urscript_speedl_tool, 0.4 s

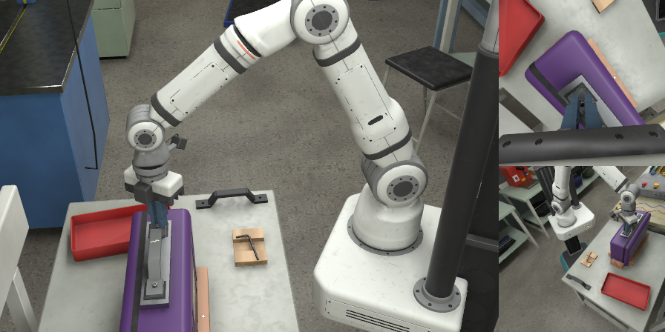R -198 816 943, 1 100 0, 88 -1 -47, 8. Base. Camera 1793, -1 59 81, 100 2 0

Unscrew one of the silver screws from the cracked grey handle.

speedl(in_tool([-0.005, -0.010, 0.000, 0.01, 0.00, -2.03]), a=5)
rq_move(255)
set_base([0.000, 0.000, 0.000])
